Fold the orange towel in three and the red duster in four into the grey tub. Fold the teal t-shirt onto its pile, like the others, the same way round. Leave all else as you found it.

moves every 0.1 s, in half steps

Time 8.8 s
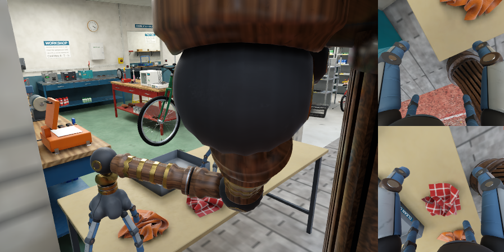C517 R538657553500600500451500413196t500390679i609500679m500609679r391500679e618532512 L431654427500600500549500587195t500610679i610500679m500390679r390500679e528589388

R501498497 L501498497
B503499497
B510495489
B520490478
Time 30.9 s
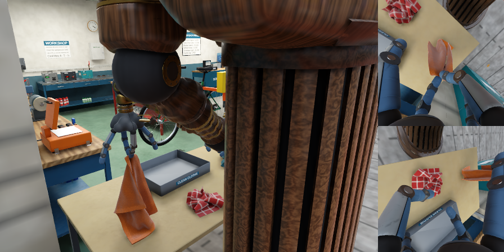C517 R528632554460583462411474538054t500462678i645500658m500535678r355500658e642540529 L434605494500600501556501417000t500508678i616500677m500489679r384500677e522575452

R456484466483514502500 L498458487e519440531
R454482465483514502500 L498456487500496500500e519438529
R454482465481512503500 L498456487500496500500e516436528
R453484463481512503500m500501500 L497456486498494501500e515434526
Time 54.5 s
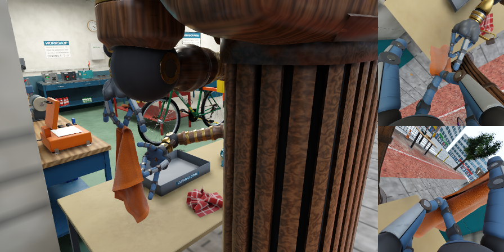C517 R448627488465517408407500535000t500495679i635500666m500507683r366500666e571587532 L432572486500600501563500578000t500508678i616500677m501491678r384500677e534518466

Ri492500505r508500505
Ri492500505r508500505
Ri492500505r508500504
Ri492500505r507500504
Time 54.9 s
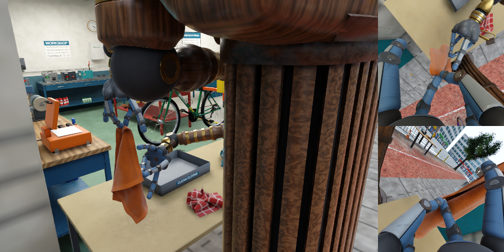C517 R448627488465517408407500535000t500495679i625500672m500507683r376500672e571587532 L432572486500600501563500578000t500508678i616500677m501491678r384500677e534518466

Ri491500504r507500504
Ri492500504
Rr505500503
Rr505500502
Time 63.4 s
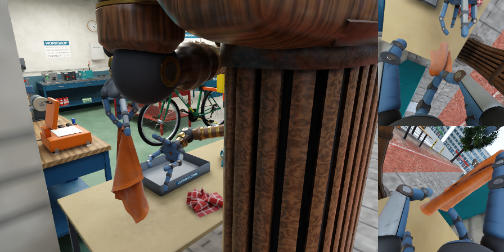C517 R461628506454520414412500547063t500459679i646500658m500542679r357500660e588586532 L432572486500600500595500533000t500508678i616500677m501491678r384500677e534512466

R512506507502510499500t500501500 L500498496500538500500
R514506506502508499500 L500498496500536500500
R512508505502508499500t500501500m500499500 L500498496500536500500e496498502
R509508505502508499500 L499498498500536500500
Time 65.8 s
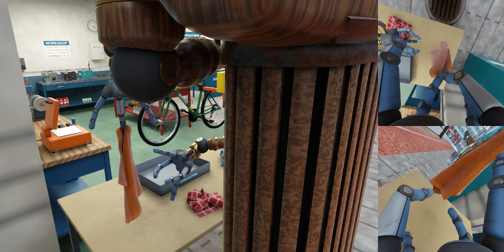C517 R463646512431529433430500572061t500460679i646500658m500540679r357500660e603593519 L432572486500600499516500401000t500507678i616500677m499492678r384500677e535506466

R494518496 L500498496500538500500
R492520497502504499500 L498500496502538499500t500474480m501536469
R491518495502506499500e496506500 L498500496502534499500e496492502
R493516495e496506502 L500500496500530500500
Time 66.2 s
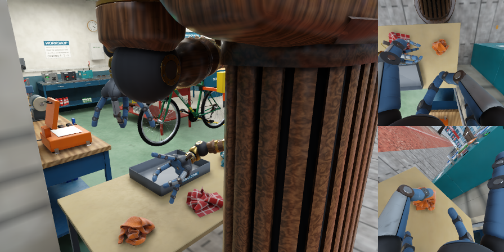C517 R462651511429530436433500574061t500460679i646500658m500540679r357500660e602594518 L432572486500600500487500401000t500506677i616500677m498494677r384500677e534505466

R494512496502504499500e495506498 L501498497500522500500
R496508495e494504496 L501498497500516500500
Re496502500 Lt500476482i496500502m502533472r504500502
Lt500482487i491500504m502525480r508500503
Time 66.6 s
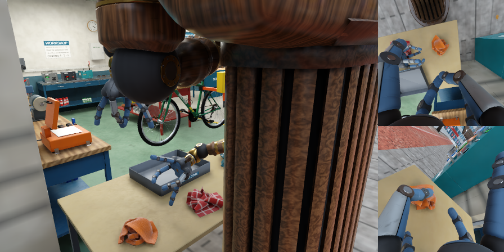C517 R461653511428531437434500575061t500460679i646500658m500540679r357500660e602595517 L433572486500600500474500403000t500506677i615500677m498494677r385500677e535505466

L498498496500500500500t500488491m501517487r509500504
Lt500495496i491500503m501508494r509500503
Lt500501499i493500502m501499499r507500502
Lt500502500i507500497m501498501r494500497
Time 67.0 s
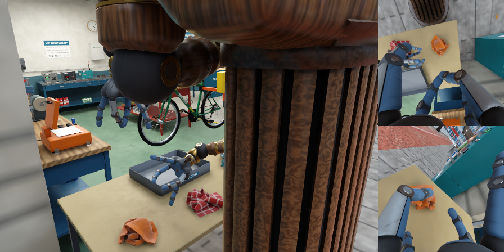C517 R461653511428531437434500575061t500460679i646500658m500540679r357500660e602595517 L432572486500600500474500403000t500508677i604500681m499492676r395500681e534505466

Li516500493r484500493
Lt500502502i541500476m501497503r459500476
Lt500501501m501498502r465500479
Lt500500501m501500501
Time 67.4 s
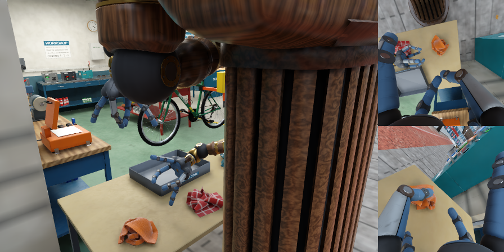C517 R461653511428531437434500575061t500460679i646500658m500540679r357500660e602595517 L432572486500600500474500403002t500510679i638500664m500489679r362500664e534505466

Lt500498500m500503500
Lt500497500m500504500
Lt500491494i498500502m500514491r502500501
Lt500480486i496500504m500529478r505500505
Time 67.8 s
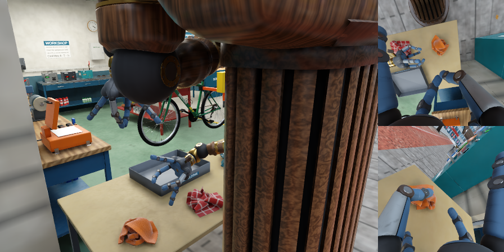C517 R461653511428531437434500575061t500460679i646500658m500540679r357500660e602595517 L432572486500600500474500403000t500508678i645500658m500492679r355500658e534505466

L501502493t500477483i495500505m500534472r506500505
L500520482504502498500t500488490i498500502m500521483r503500503
L498540472510504497500t500510499i502500499m500495496r498500498
L496562460515504495500t500521502i504500496m500477502r495500496
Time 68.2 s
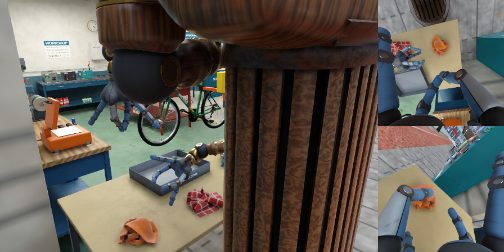C517 R461653511428531437434500575061t500460679i646500658m500540679r357500660e602595517 L432576484501600503473503404000t500508676i642500661m500493675r358500661e534507466

L496578451517504494500t500520502m500475504r496500496e485522510
Re494496501 L498584450519506493500t500517503i503500497e479524512
L499586452519506493500t500507501m500491502r496500496e472530516
L500586455519506493500i505500496m500498500r495500496
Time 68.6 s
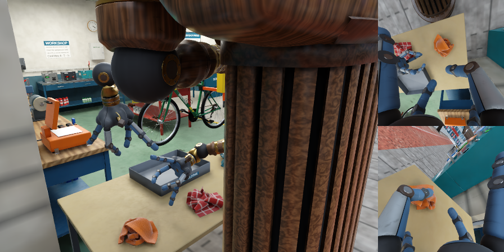C517 R461653511428531437434500575061t500460679i646500658m500540679r357500660e602595518 L432595474507598517469518407041t500530679i642500661m500469679r358500661e530512469

R499498498 L502584459519506493500i505500496r497500497
L503586461519506493500t500499500i503500497m500501500r496500497
L502588463520506495500r499500499e454554516
L502586468519506493500m500501500e452556515
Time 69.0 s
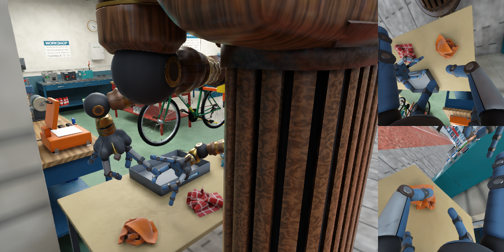C517 R461653511428531437434500575061t500460679i646500658m500540679r357500660e602595518 L433615467513594531466533412041t500530679i644500659m500470679r353500657e521524472

L503586470517506494500t500499500i503500497e449562509
L506590472519506493500t500499500m500501500r498500498e450566507
L509590478519506493500e450568502
L508588480519504493500m500501500e450568498
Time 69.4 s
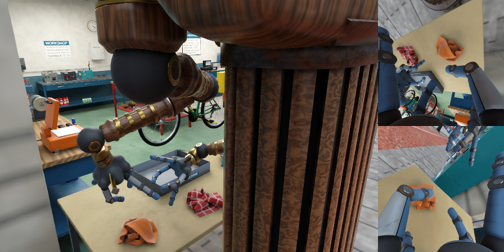C517 R460653511428531437434500575061t500460679i646500658m500540679r357500660e602595518 L434635462519588543464547419039t500529679i643500660m500471679r356500660e509539474

L507588483521502492500e445566496
L510590484520500490500e442568491
L512592488522500489500e445570487
L513592491522500489500e464586471
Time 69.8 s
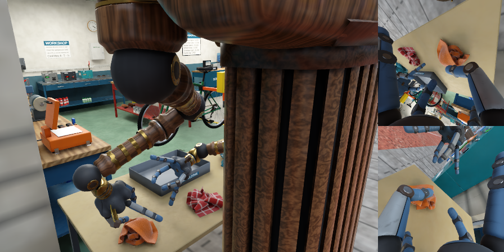C517 R461653511428531437434500575061t500460679i646500658m500540679r357500660e602595518 L437655460526579556467561428038t500529679i643500660m500471679r356500660e497554472

L513592491520500490500e483598457
L514592493521500492500e502606441
L516592497521498492500e515610426
L517586498520498490500e518600424
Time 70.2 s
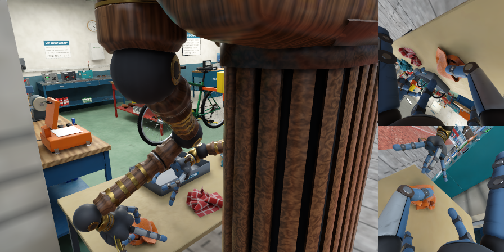C517 R461653511428531437434500575061t500460679i646500658m500540679r357500660e602595518 L440675460531567567472574439038t500529679i643500660m500471679r356500659e496578459

L514576502518500491500e514584429
L513558503513500496500e513562440
L508542503510500497500e514542455
L505522502e508522476
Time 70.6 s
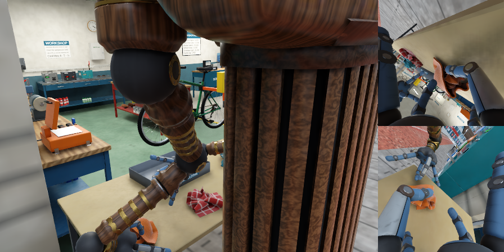C517 R460653511428531437434500575061t500460679i646500658m500540679r357500660e601595518 L443689461535558574475582448038t500529679i643500660m500471679r356500659e498593445

Le505506493
hold
hold
hold
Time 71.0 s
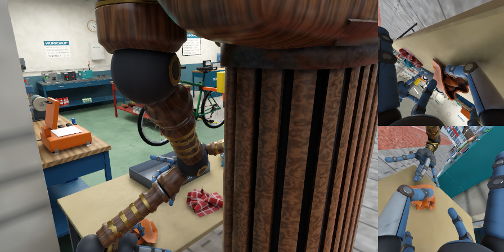C517 R461653511428531437434500575061t500460679i646500658m500540679r357500660e601595518 L443689461534557574476582448038t500529679i643500660m500471679r356500659e499594444

hold
hold
L499500498
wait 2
R509490505 L499484494493494499500t500503500m500497500
R517482512 L497466490485490501500t500506500m500494500
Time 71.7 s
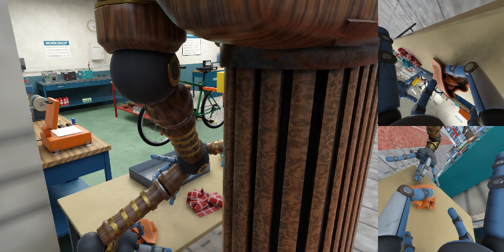C517 R462652512428531437434500575061t500460679i646500658m500540679r357500660e602595518 L442687460532560573477580444041t500530679i643500660m500470679r356500659e500592445

R528474520 L495452489474488502500
R535468525 L496442487470486502500
R536464529 L495438485468484502500e542436540
R534464528 L492438484468482502500e541434538
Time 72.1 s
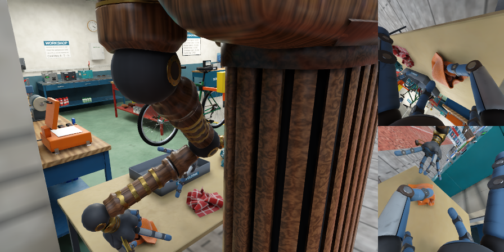C517 R469645518428531438434500575061t500460679i646500658m500540679r357500660e608591519 L441675457523576560484564425050t500535679i643500660m500465679r356500659e509580453

R531464527 L490438485467482501500e540436532
R533464526 L490438485467484501500e542436526
R535466525 L493438486467484501500e540436523
R536466527 L493440486468484502500e539436521
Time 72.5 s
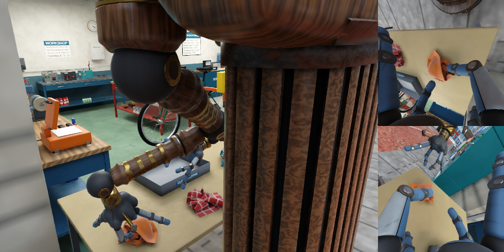C517 R477638525428531438434500575061t500460679i646500658m500540679r357500660e614586520 L439662454516589542495543410050t500535679i643500660m500465679r356500659e518566459

R532468524 L493444486470486502500
R527470523 L494450487472488502500
R520478514 L494462492479490502500
R513484509 L495474494485492501500
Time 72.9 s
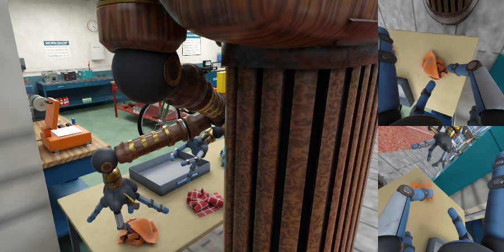C517 R483632530428531437434500575061t500460679i646500658m500540679r357500660e618583521 L438653451511596526503526403050t500535679i643500660m500465679r356500659e524556462

R506490504 L495486494
R502496499
L499498498500500500500
hold
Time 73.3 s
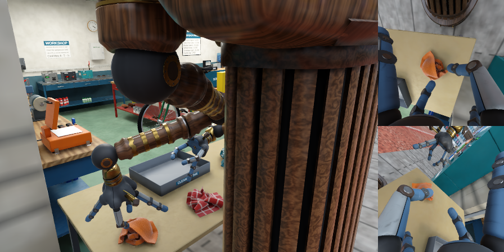C517 R483631531428531437434500575061t500460679i646500658m500540679r357500660e619583521 L437652451511597524504523403050t500535679i643500660m500465679r356500659e525555462

hold
L501500497
L499500498
L496500497500502500500
L494498496501502502500
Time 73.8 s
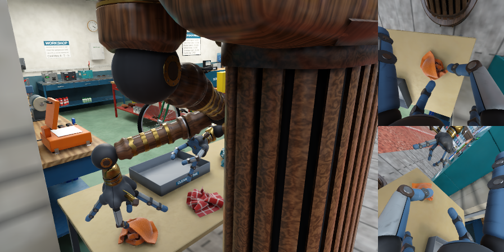C517 R483631531428531437434500575061t500460679i646500658m500540679r357500660e619583521 L437652451511597523503523403050t500535679i643500660m500465679r356500659e525555462

L492498497501504502500
L490498498501504502500
L487498497501504502500
L486498498500506504500
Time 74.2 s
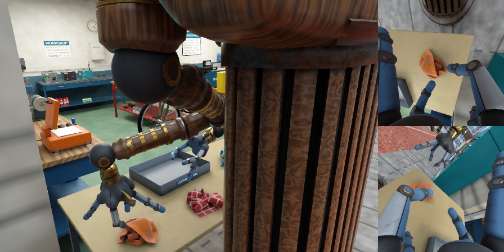C517 R483631531428531437434500575061t500460679i646500658m500540679r357500660e619583521 L434651451510597523499524403050t500535679i643500660m500465679r356500659e524556462

L484498499500506504500
L482496500500506504500
L479496499500508504500
L479498499500510504500e494522492
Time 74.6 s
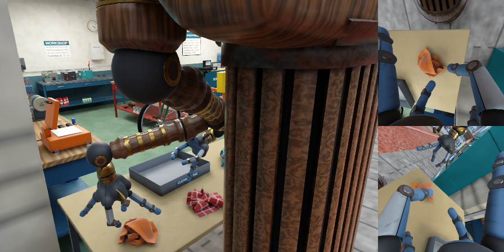C517 R483631531428531437434500575061t500460679i646500658m500540679r357500660e619583521 L430651451508597522493523403050t500535679i643500660m500465679r356500659e523559461

L479496497500510504500e493524490
L477494498501510506500e494520492
L475496499501510506500e491522491
L473496500501512506500e490526489
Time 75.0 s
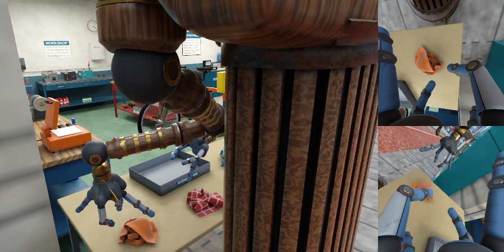C517 R483631531428531437434500575061t500460679i646500658m500540679r357500660e619583521 L425650452506597522484522404050t500535679i643500660m500465679r356500659e521565459

L473494500501512506500e490526489
L473494500499514507500e490526489
L471494501499516507500e490526489
L471492501499516507500e487528486
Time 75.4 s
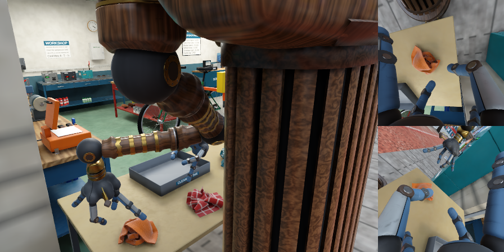C517 R483631531428531437434500575061t500460679i646500658m500540679r357500660e619583521 L418649453503598520472520406050t500535679i643500660m500465679r356500659e518571456

L470492499499516507500e488532484
L470492499499518507500e488532484
L471494501497518508500e485532483
L471492501497520508500e487532482
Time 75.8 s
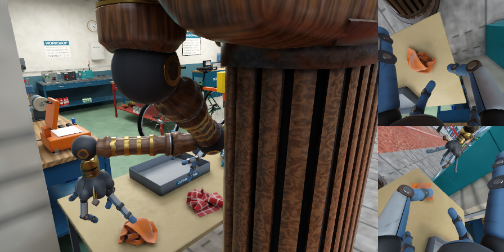C517 R483632531428531437434500575061t500460679i646500658m500540679r357500660e619583521 L412647453500598518458516411050t500535679i643500660m500465679r356500659e515578453

L473492500497520508500e483534479
L473492500497522508500e483534479
L473492500495522507500e482534478
L473492500495522507500e481534476
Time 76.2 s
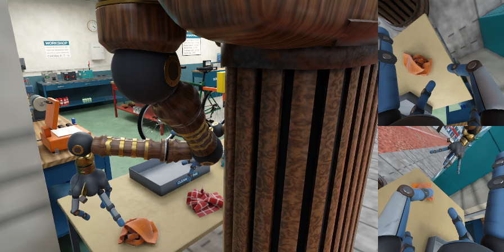C517 R483631531428531437434500575061t500460679i646500658m500540679r357500660e619583521 L406645454497599514443510419050t500535679i643500660m500465679r356500659e511586448

L475494499495524507500e481536474
L478496500495526507500e480536472
L479494499492526506500e479536470
L479494499492526506500e476536469
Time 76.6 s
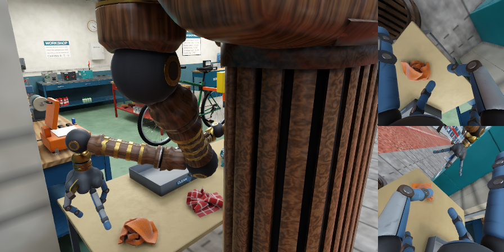C517 R483631531428531437434500575061t500460679i646500658m500540679r357500660e619583521 L401644454495599509427502432050t500535679i643500660m500465679r356500659e507594442

L481498498492528506500e477536467
L484498499491528504500e476534465
L487498502491528504500e473534464
L487500506491530504500e473534464
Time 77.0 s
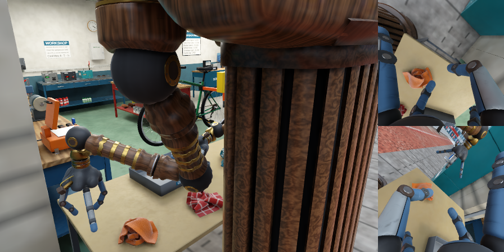C517 R483632531428531437434500575061t500460679i646500658m500540679r357500660e619583521 L397644455492600502414495450050t500535679i643500660m500465679r356500659e501602434

L493502512491532504500e473534462
L497502521493532504500e472532460
L504506536496532502500e467530460
L515508557502532499500e466526463
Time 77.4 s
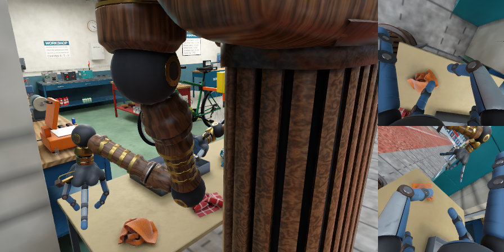C517 R483631531428531437434500575061t500460679i646500658m500540679r357500660e619583521 L397645462490600499404491473050t500535679i643500660m500465679r356500659e495609424

L528510575507530496500e470520470
L542512591513526491500e473514477
L557512601519518489500e474512484
L566510603522512485500e476510487
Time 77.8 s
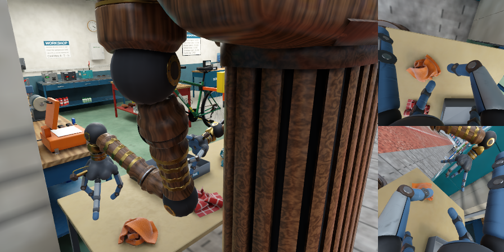C517 R483632531428531437434500575061t500460679i646500658m500540679r357500660e619583521 L408648483497600509401498490050t500535679i643500660m500465679r356500659e489613418

L569512595522506480500e474508488
L571514581519500475500e471508485
L568520562515492472500e469510482
L564526544510484471500e468512476
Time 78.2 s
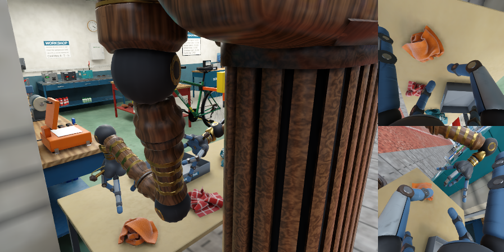C517 R483632531428531437434500575061t500460679i646500658m500540679r357500660e619583521 L424653500515597519402517488050t500535679i643500660m500465679r356500659e483615415

L558530527506478471500e467512474
L551528513501476470500e468512471
L542524504498476472500e470510475
L532520498495476476500e472508478
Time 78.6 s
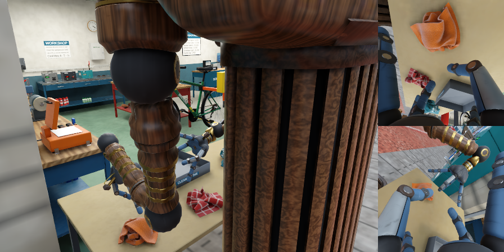C517 R483631531428531437434500575061t500460679i646500658m500540679r357500660e619583521 L436659503530593521411535471050t500535679i643500660m500465679r356500659e476618408

L525512497495478480500e474506484
L518502500493482486500e475502490
L510494502494484492500e476500496
L504488505496488497500e479498499
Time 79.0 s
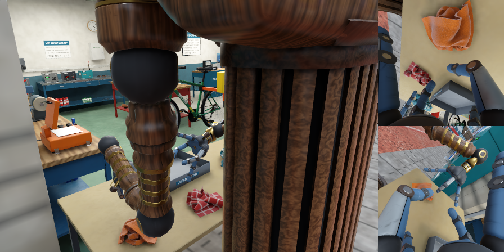C517 R483632531428531437434500575061t500460679i646500658m500540679r357500660e619583521 L439660503535592520419540458050t500535679i643500660m500465679r356500659e471619404

L499482507496492502500e479498503
L495476507495494504500e479496508
L494476505496494506500e478496506
L495480504497496508500e479496503
